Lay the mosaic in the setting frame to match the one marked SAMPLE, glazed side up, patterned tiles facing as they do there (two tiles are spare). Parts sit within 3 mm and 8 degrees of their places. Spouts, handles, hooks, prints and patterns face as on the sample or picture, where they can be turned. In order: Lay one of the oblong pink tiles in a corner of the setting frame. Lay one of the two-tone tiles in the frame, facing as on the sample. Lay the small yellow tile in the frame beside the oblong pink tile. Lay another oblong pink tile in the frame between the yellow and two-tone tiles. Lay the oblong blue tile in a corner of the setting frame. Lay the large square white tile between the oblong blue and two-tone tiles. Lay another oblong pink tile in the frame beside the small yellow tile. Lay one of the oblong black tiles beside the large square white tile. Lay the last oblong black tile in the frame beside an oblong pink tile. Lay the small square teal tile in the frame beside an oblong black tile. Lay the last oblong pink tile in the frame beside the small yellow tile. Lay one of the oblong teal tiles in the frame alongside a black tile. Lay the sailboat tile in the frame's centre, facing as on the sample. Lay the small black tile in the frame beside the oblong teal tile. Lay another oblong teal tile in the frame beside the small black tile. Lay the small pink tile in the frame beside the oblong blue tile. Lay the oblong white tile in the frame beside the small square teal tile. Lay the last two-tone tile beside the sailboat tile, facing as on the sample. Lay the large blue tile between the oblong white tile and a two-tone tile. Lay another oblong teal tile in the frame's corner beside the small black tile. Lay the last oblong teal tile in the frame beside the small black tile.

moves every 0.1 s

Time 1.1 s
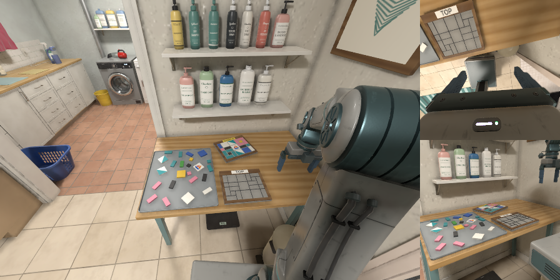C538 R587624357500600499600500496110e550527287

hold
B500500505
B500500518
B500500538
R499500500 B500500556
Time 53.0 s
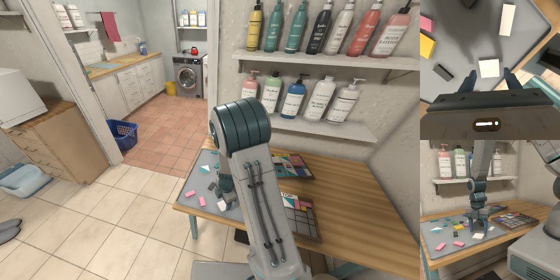C538 R520680353500600500544500410062e516542314

hold
hold
hold
hold
R501505500
R501510500
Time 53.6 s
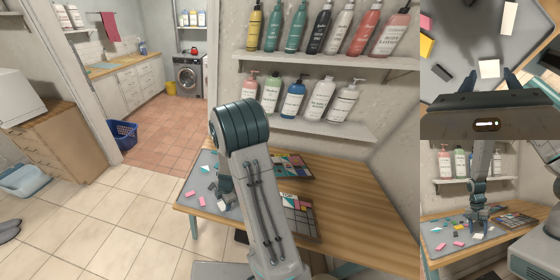C538 R520682353500600500544500410062e516543315

R501512501
R501511501
R500507500
R500504500
hold
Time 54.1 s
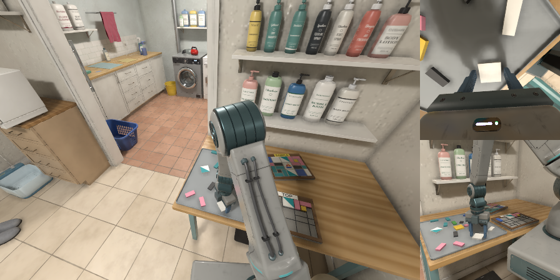C538 R520686353500600500544500410062e516546319

hold
hold
R500499500500500500484
hold
R500500500
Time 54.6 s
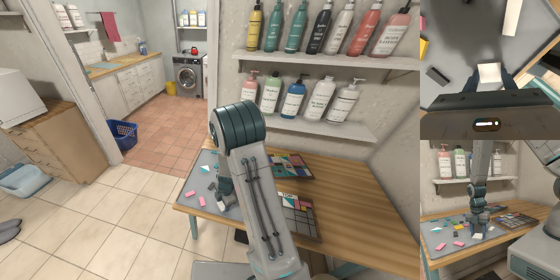C538 R520686353500600500544500410049e516546319

hold
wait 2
R500492499
R502485500
R511480501500503500500
R523481502500506500500
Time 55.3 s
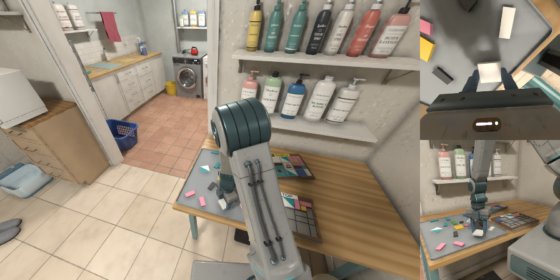C538 R522680353500600500542500409049e517543315

R537484503500510500500
R547487504500513500500
R552491505500515500500
R553494505500516500500
R553497505500517500500
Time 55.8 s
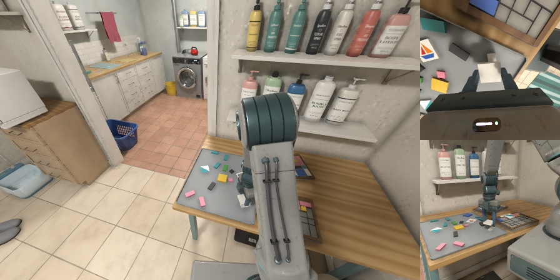C538 R546675356500600500518500402049e528540314

R553498505500517500500
R553500505500517500500
R553501505500517500500
R551503505500517500500
R549505505500517500500
